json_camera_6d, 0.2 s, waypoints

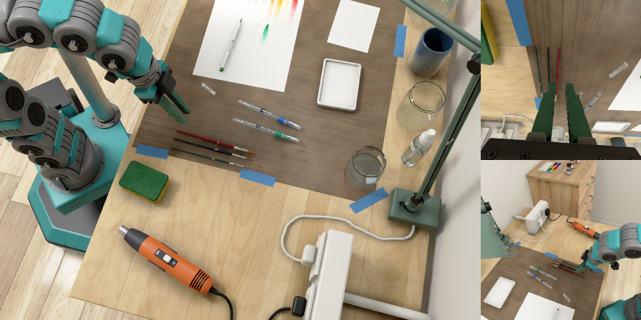R -126 -100 1055, 40 47 78, 31 -88 37, 15. Camera 1769, 0 -38 -92
{"arm": {"position": [-0.126, -0.100, 1.055], "rotation": [-0.862, -0.091, 0.499, 0.307, -0.877, 0.370], "gripper": 0.015}}

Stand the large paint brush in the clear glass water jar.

{"arm": {"position": [-0.121, -0.101, 1.064], "rotation": [-0.860, -0.089, 0.503, 0.304, -0.880, 0.364], "gripper": 0.015}}
